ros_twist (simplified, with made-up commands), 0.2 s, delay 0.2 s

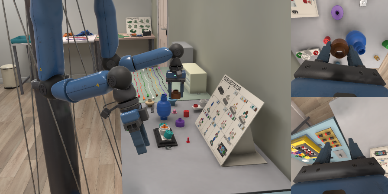R 416 -305 178, 33 -9 -94, -17 97 -15, 52. L 379 327 136, 0 1 -100, -98 -19 0, 48. Base. Camera 688 -1073 623, -30 89 -33, 95 31 -3

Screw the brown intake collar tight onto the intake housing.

right_twist: {linear: {x: 0.000, y: 0.000, z: 0.000}, angular: {x: 0.00, y: 0.00, z: 0.00}}
right_gripper: {position: 0.052}
left_twist: {linear: {x: 0.005, y: -0.234, z: -0.031}, angular: {x: -0.02, y: 0.00, z: 0.59}}
left_gripper: {position: 0.039}
cmd_vel: {linear: {x: 0.000, y: 0.000}, angular: {z: 0.00}}
